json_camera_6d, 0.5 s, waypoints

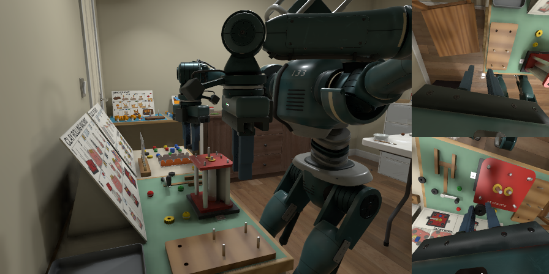R -43 25 770, 1 98 22, 71 15 -69, 24. L 60 52 433, 2 98 22, -14 -22 97, 29. Base. Camera 372, -1 -98 -22
{"right": {"position": [-0.043, 0.025, 0.770], "rotation": [0.701, -0.163, 0.694, 0.713, 0.149, -0.685], "gripper": 0.024}, "left": {"position": [0.060, 0.052, 0.433], "rotation": [-0.990, 0.046, -0.131, -0.138, -0.217, 0.966], "gripper": 0.029}, "base": [0.000, 0.000, 0.000]}

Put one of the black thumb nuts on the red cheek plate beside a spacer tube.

{"right": {"position": [-0.030, 0.026, 0.780], "rotation": [0.532, -0.194, 0.824, 0.847, 0.107, -0.521], "gripper": 0.000}, "left": {"position": [0.060, 0.052, 0.433], "rotation": [-0.990, 0.046, -0.131, -0.138, -0.217, 0.966], "gripper": 0.029}, "base": [0.000, 0.000, 0.000]}
